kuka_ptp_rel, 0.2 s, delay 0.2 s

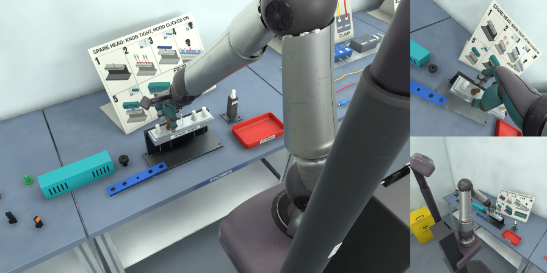R joints -29 18 -13 120 -46 10 62, 498 123 1009, 0 -1 -100, 100 1 0, 38, tips 15 20 125, 24 73 126, 6 74 125, -10 40 66, -21 39 59. Torso joints 728. Base. Camera -160 380 1657, 61 -35 -71, -49 -87 1

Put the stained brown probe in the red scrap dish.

GRIP(19.1)
SET_thumb({thumb_x 0.0, thumb_y 3.0, thumb_z 0.0})
SET_index({index_x 0.0, index_y -4.8, index_z 0.0})
SET_middle({middle_x 0.0, middle_y -3.9, middle_z 0.0})
